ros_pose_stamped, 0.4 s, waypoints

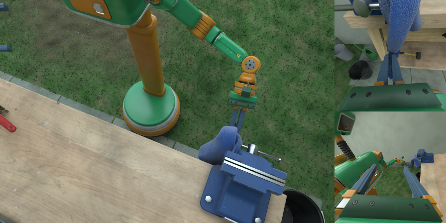R 334 -59 1186, -47 88 -7, 82 41 -40, 80. L 247 519 829, 81 12 -58, 15 -99 0, 8. Camera 512 440 1545, -33 -20 -92, -39 92 -6
right_pose: {position: {x: 0.3342, y: -0.0588, z: 1.1863}, orientation: {x: -0.497, y: -0.536, z: -0.222, w: 0.645}}
right_gripper: {position: 0.0800}
left_pose: {position: {x: 0.2470, y: 0.5189, z: 0.8294}, orientation: {x: -0.885, y: -0.068, z: -0.458, w: 0.033}}
left_gripper: {position: 0.0076}

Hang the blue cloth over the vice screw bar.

right_pose: {position: {x: 0.3343, y: -0.0588, z: 1.1863}, orientation: {x: -0.497, y: -0.536, z: -0.223, w: 0.645}}
left_pose: {position: {x: 0.2477, y: 0.5183, z: 0.8288}, orientation: {x: -0.886, y: -0.068, z: -0.458, w: 0.033}}
left_gripper: {position: 0.0396}
